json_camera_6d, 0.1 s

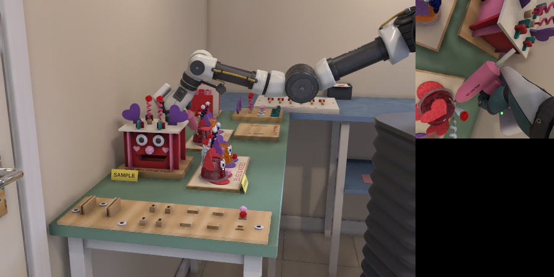R -101 -52 1475, -13 58 80, -63 58 -52, 0, tips 17 32 119, 20 32 100, 5 34 102, -9 25 75, -21 34 78. Base. Camera 434, 0 -96 -27
{"arm": {"position": [-0.101, -0.052, 1.475], "rotation": [0.766, 0.573, -0.291, -0.629, 0.575, -0.523], "gripper": 0.000, "thumb": [0.017, 0.032, 0.119], "index": [0.020, 0.032, 0.100], "middle": [0.005, 0.034, 0.102], "ring": [-0.009, 0.025, 0.075], "little": [-0.021, 0.034, 0.078]}, "base": [0.000, 0.000, 0.000]}

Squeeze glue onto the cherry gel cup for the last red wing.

{"arm": {"position": [-0.099, -0.055, 1.461], "rotation": [0.770, 0.571, -0.285, -0.623, 0.576, -0.529], "gripper": 0.000, "thumb": [0.018, 0.036, 0.118], "index": [0.020, 0.034, 0.103], "middle": [0.005, 0.034, 0.102], "ring": [-0.009, 0.026, 0.070], "little": [-0.020, 0.034, 0.077]}, "base": [0.000, 0.000, 0.000]}
